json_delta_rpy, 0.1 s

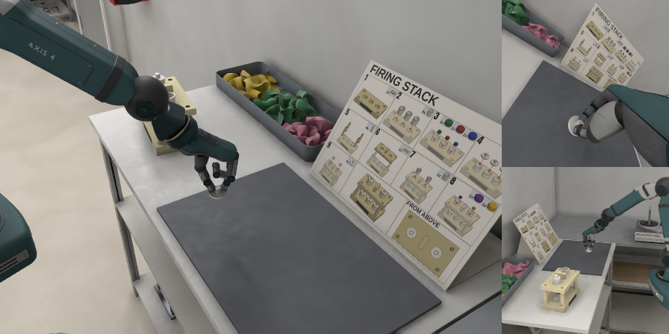R 423 -324 114, 0 -1 -100, 73 -68 0, 2, tips 15 33 124, 16 56 126, 6 44 63. Base. Camera -92 -845 688, 62 52 -59, 65 -76 0

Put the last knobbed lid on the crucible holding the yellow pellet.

{"arm": {"position": {"x": 10.2, "y": 21.1, "z": 4.9}, "rotation": {"roll": 0.0, "pitch": 0.3, "yaw": 2.7}, "grip": 0.00}}
